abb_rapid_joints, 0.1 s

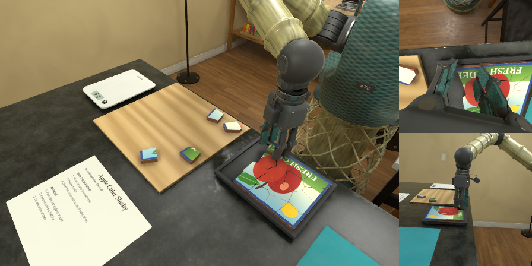R joints 131 34 53 106 -60 -71 86, 705 -120 49, 0 0 -100, 49 87 0, 46. Torso joints 592. Camera 1183 5 505, -58 -46 -68, -62 78 0
MoveAbsJ [130.8,33.7,52.6,106.3,-60.1,-71.5,85.9], vmax, fine, tool0;
g_MoveTo 46.4;
Set_torso [592.1];

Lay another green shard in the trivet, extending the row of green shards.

MoveAbsJ [130.6,33.6,52.3,106.6,-60.3,-71.0,86.1], vmax, fine, tool0;
g_MoveTo 42.7;
